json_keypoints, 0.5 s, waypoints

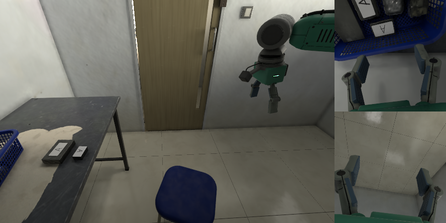R 508 -425 247, -2 -18 -98, 99 -13 0, 92. L 538 669 178, -1 17 -98, -100 -8 -1, 77. Base. Head -12 33. Camera 130 -18 507, 82 -17 -55, -21 -98 0
{"right": {"points": [510.6, -404.3, 365.3, 452.5, -418.3, 247.1, 563.6, -432.6, 247.3]}, "left": {"points": [539.5, 648.3, 296.7, 490.3, 665.2, 178.2, 586.7, 673.0, 178.8]}, "base": [0.0, 0.0, 0.000], "head": [-0.208, 0.576]}

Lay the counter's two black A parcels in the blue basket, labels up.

{"right": {"points": [510.9, -404.7, 364.6, 452.9, -418.7, 246.3, 564.0, -433.0, 246.6]}, "left": {"points": [529.7, 640.2, 324.6, 479.7, 656.9, 206.4, 576.3, 664.8, 206.4]}, "base": [0.3, 0.3, -0.001]}
